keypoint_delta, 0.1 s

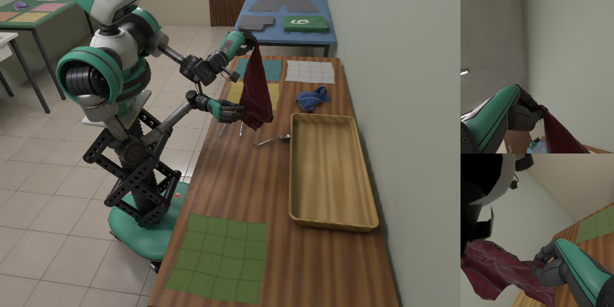R 19 661 1018, 100 2 0, 0 -11 -99, 0, tips 15 47 121, 20 59 126, 3 58 124, -13 54 122, -28 55 110. L 63 429 1050, 63 37 68, -25 93 -28, 0, tips 18 -51 120, 16 -61 126, 4 -48 123, -13 -49 122, -27 -51 110. Base. Camera 1680, -2 66 75, 100 3 0

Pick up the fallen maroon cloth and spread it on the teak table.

R500491492499508500500504501t504522488i500481492m501493497r500500500l500500500 L494503518511501488514493489t501481489i503523491m500503498r500500500
